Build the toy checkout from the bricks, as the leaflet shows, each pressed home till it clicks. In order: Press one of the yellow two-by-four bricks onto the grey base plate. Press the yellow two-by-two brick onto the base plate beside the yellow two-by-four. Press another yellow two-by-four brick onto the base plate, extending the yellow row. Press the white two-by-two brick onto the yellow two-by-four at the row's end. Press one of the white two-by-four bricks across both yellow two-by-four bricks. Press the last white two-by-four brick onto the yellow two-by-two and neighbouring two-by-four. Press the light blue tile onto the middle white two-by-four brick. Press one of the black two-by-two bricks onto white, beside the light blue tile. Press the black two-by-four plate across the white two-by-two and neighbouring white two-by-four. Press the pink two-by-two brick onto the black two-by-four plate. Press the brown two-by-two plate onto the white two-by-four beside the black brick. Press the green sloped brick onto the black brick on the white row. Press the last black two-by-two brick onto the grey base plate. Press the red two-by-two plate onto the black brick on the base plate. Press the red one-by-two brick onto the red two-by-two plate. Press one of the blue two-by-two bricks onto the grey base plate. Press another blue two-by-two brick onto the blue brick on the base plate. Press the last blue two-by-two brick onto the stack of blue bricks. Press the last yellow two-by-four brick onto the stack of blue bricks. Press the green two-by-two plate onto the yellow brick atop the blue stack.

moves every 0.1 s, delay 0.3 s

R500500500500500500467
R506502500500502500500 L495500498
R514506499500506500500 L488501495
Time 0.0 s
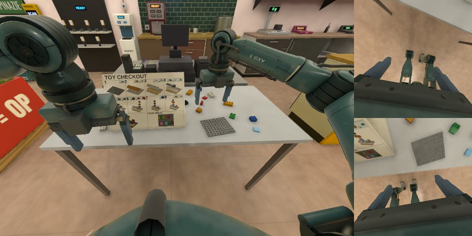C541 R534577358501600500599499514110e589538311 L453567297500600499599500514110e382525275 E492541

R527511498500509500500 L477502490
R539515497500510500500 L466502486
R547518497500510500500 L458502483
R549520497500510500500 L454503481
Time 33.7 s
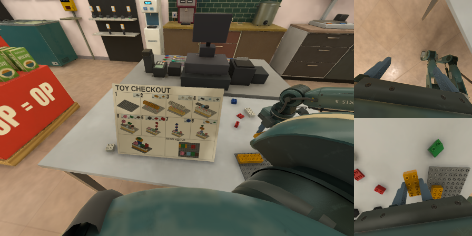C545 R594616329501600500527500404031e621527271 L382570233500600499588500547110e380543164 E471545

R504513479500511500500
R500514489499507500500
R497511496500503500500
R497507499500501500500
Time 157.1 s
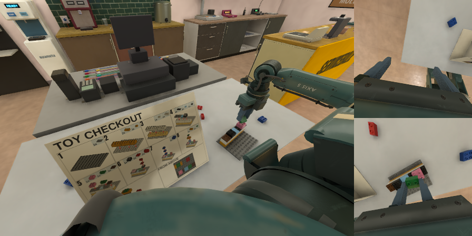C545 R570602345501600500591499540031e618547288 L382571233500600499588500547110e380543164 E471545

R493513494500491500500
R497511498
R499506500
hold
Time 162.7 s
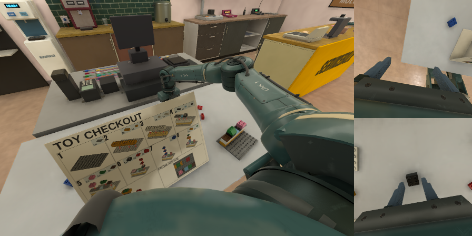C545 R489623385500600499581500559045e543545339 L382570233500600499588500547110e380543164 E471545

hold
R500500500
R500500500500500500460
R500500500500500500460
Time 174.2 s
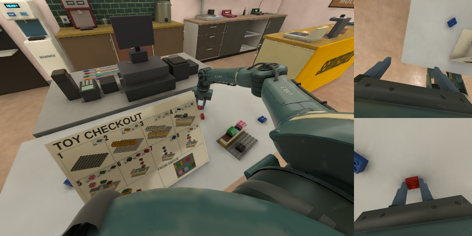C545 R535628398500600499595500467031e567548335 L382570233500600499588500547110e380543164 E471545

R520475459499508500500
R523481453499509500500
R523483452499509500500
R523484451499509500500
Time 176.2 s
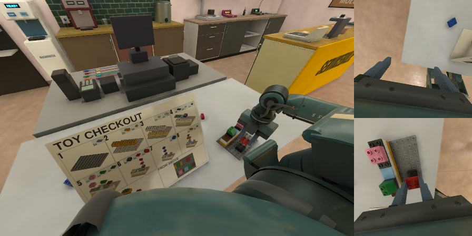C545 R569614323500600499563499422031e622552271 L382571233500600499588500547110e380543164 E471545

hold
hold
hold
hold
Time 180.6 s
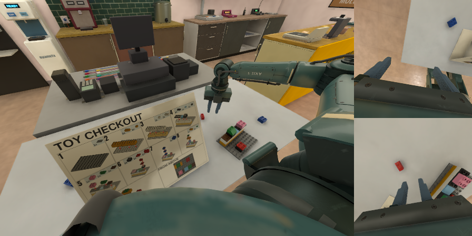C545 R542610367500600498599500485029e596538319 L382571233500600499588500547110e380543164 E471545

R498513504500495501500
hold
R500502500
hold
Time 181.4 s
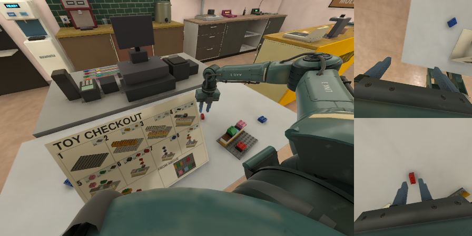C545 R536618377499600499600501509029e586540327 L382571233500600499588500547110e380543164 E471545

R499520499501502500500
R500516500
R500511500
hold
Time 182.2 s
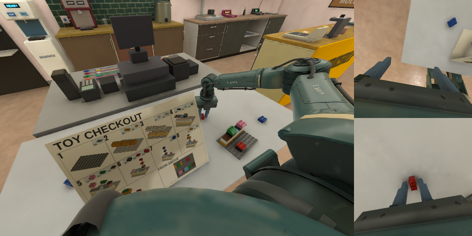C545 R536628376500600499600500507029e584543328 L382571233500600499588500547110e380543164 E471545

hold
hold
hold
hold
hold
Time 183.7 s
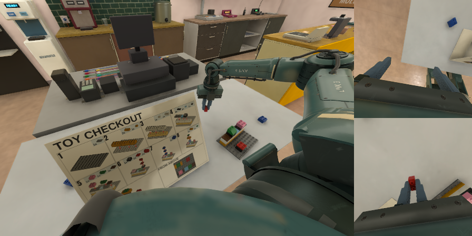C545 R538609372500600500600500500015e590537324 L382571233500600499588500547110e380543164 E471545

R528492458500518499500
R528493458499518499500
R528493459499519500500
R528495459499519500500
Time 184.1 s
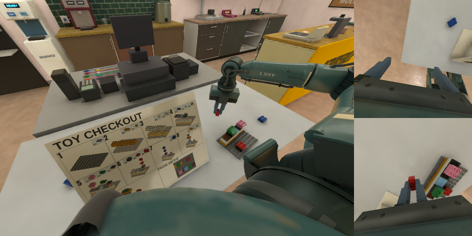C545 R549604356500600500597500474015e605539311 L382570233500600499588500547110e380543164 E471545

R528497459499518500500
R528504459499518499500
R527511461499518499500e513518448
R521520469500518500500
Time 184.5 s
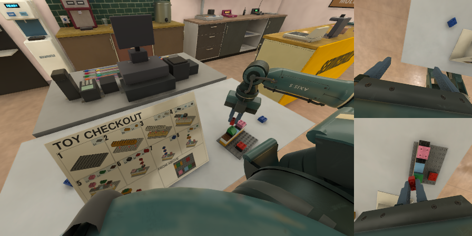C545 R560601338500600500586500449015e616546293 L382570233500600499588500547110e380543164 E471545

R514528479500517500500
R508530489499513500500
R503526497500508500500
R501520500
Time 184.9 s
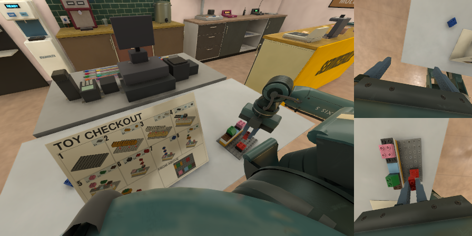C545 R569607324500600500570500428015e621553272 L382571233500600499588500547110e380543164 E471545

R500514501e499501503
R500507500e498502503
R500502501500500500500e500502500
R500500500
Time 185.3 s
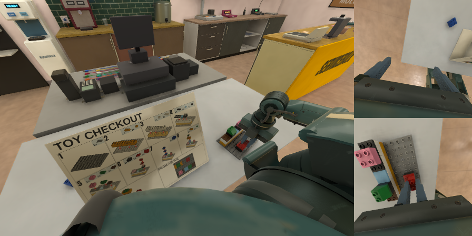C545 R571617322500600499562500422015e622552268 L382571233500600499588500547110e380543164 E471545

hold
hold
hold
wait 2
R499500501
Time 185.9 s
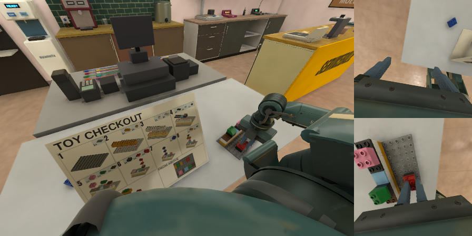C545 R571618322500600499562500422015e622553269 L382571233500600499588500547110e380543164 E471545

hold
R499500501
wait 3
R502504500
R504508500
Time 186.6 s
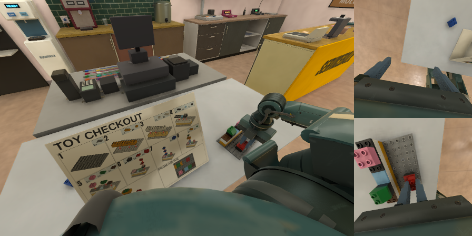C545 R570618322500600499562499422015e622553269 L382571233500600499588500547110e380543164 E471545

R502510500
R500512500
R499513500
R500515500
R500516499
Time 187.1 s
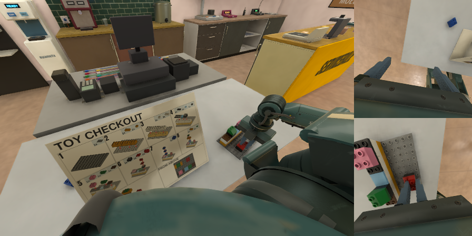C545 R571620323500600500562500422015e622553269 L382571233500600499588500547110e380543164 E471545

hold
hold
R500512500
R500508500
R499504500
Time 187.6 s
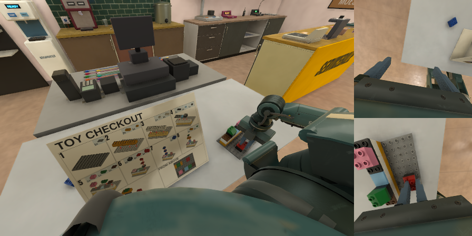C545 R571620323500600500562500422015e622552270 L382571233500600499588500547110e380543164 E471545

R499502500500500500515
R499501500
hold
hold
R500498500
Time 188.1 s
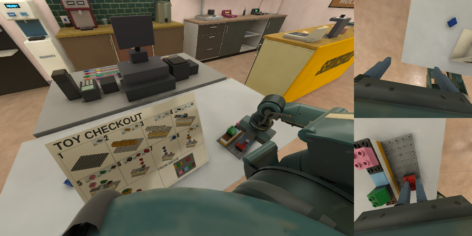C545 R571619323500600500562500422017e622552269 L382571233500600499588500547110e380543164 E471545

R500490500e499504498
R501480500500500500515e499505496
R506469505500501500500e500503496
R513465514e499501502
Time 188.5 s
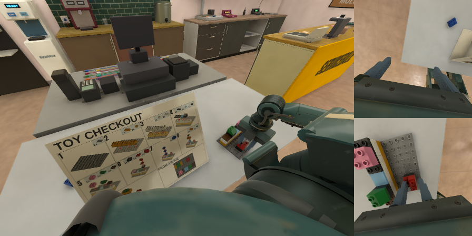C545 R571619322500600500562500422030e622552269 L382571233500600499588500547110e380543164 E471545

R525476526499502500500e499501507
R534490535499503500500e499499511
R539500540500503500500e499497513
R540503541500503500500e498496517
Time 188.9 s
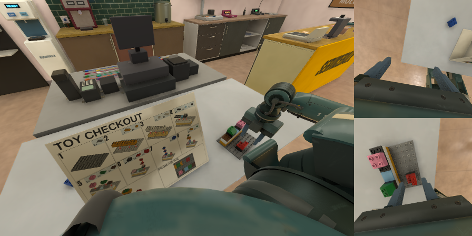C545 R574608325500600500561500421045e622553268 L382571233500600499588500547110e380543164 E471545

R540505541500503500500
R539506541500503499500
R539506541501503499500
R539506542501503499500
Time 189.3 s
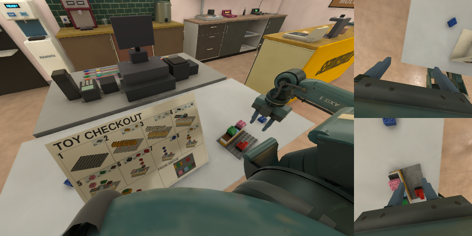C545 R589606341500600499558499419045e621553274 L382571233500600499588500547110e380543164 E471545

R539508540501503499500
R537510538500503499500
R531513532500503500500
R524515525500503499500
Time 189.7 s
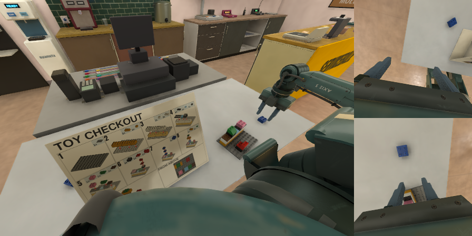C545 R605608358499600499554499416045e619548285 L382571233500600499588500547110e380543164 E471545

R514516515501502499500
R506515507501501499500
R502510501
hold
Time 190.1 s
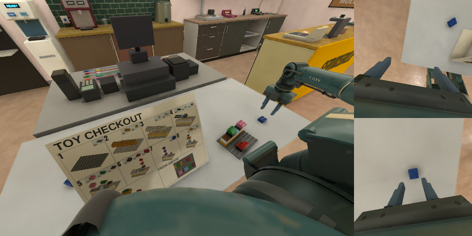C545 R619613371499600498550499414045e613544299 L382571233500600499588500547110e380543164 E471545

hold
hold
R498505496500501500500
R495512492500502500500
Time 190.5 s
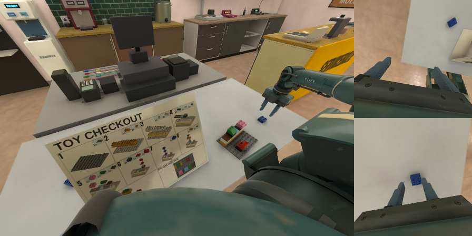C545 R620617372500600499550499413045e612544301 L382571233500600499588500547110e380543164 E471545

R495519491
R497522495500501500500
R498519498
R499513500
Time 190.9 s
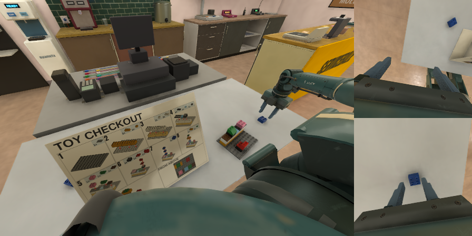C545 R619621370500600499548499412045e612544300 L382571233500600499588500547110e380543164 E471545

R500506500
hold
hold
R500500500500500500460
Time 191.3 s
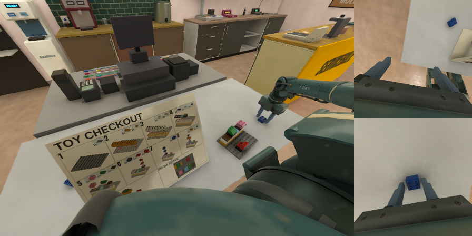C545 R618628369500600499547499412045e612544301 L382571233500600499588500547110e380543164 E471545

R500500500500500500460
R500500500500500500460
R500500500500500500466
hold
hold
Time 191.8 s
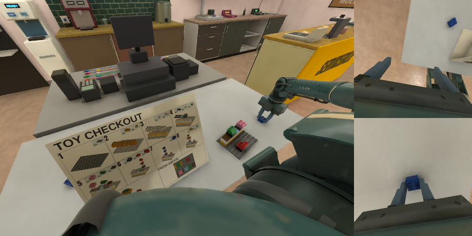C545 R618628369500600499547499412031e612544301 L382571233500600499588500547110e380543164 E471545

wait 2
R500492500
R499482499
R495472494500499500500
R489469488500498500500
R479477478500497500500
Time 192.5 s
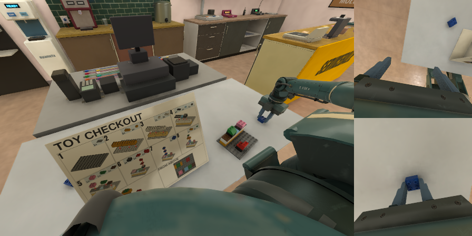C545 R618627369500600499548499412031e612544301 L382571233500600499588500547110e380543164 E471545

R470490469500496500500e513508468
R465499464499496500500e511510469
R464503463499496501500e509508471
R464505463499496501500e507504475
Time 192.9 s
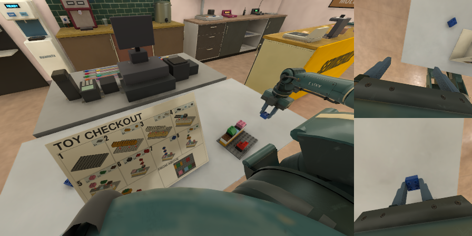C545 R613616364500600499550499413031e616545292 L382571233500600499588500547110e380543164 E471545

R466507465499495501500e505502480
R469509469499495500500e504502483
R474511474500496500500e502502489
R481513480500496501500e501501493
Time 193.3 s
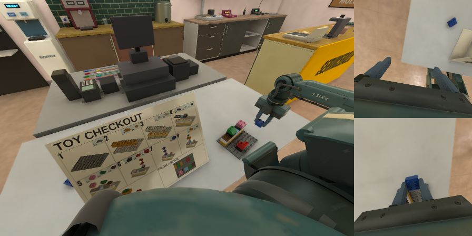C545 R599616349500600499555499416031e620548280 L382571233500600499588500547110e380543164 E471545

R487514486499496501500e501500496
R493513493499497500500
R498511499
hold
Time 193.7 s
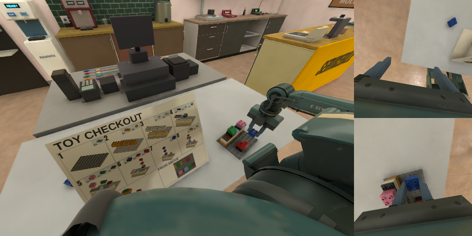C545 R587620338500600499560499420031e621549274 L382571233500600499588500547110e380543164 E471545

R500502500
hold
hold
hold
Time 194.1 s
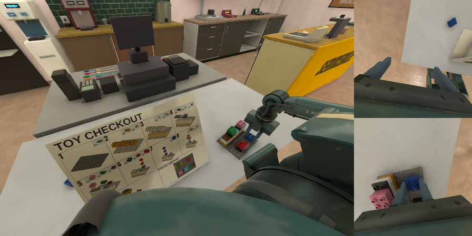C545 R586624337500600498562499422031e621549275 L382571233500600499588500547110e380543164 E471545

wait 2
R501503500
R502506500
R501510500
R500513501
R500515501
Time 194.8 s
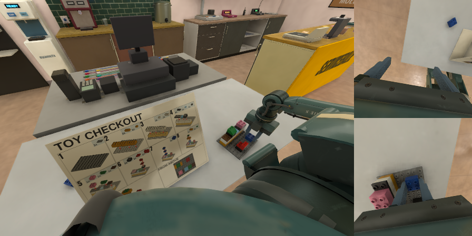C545 R586625336500600498562499422031e621549275 L382571233500600499588500547110e380543164 E471545

R501518501
R501519500
hold
hold
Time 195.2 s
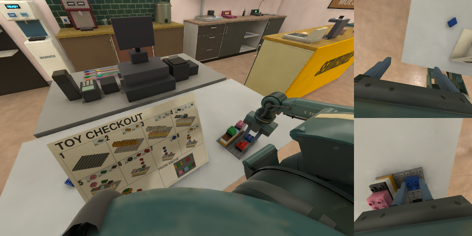C545 R586626337500600498562499422031e621548277 L382572233500600500588500547110e380544164 E471545

R501513500
R501508500
R500504500
R500502501500500500514
